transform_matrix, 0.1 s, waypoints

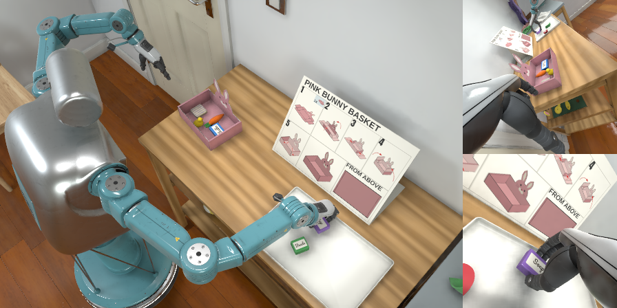R 580 -571 39, 2 0 -100, 99 -15 2, 37, tips 15 20 124, 21 72 125, 4 72 125. L 482 233 132, -1 1 -100, -42 91 1, 72, tips 15 12 123, 16 -106 123, 7 -44 75. Base. Camera 109 -930 1268, 27 49 -83, 80 -59 -8
right matrix: 0.150 0.988 0.019 0.580 0.989 -0.150 -0.004 -0.571 -0.001 0.019 -1.000 0.039; gripper: 0.037; thumb: 0.015 0.020 0.124; index: 0.021 0.072 0.125; middle: 0.004 0.072 0.125
left matrix: -0.908 -0.420 -0.008 0.482 -0.420 0.908 0.005 0.233 0.005 0.008 -1.000 0.132; gripper: 0.072; thumb: 0.015 0.012 0.123; index: 0.016 -0.106 0.123; middle: 0.007 -0.044 0.075
base: 0.000 0.000 0.000

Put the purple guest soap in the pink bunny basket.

right matrix: 0.141 0.990 0.012 0.574 0.990 -0.141 -0.002 -0.525 0.000 0.013 -1.000 0.084; gripper: 0.023; thumb: 0.016 0.032 0.122; index: 0.020 0.063 0.123; middle: 0.004 0.068 0.124
left matrix: -0.910 -0.414 -0.006 0.481 -0.414 0.910 0.005 0.233 0.003 0.007 -1.000 0.132; gripper: 0.071; index: 0.015 -0.105 0.124; middle: 0.007 -0.044 0.076
